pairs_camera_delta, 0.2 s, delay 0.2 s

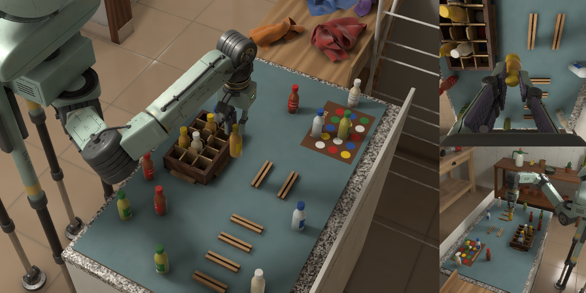R 41 -51 1455, 1 67 74, 87 35 -34, 18. Base. Camera 1273, 0 -67 -74

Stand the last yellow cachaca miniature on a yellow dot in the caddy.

position x=-80 y=+3 z=+27 rotation rx=+0.2 ry=-0.4 rz=+0.3 grip=-18 | base forward=+0 left=+0 turn_left=+0.0
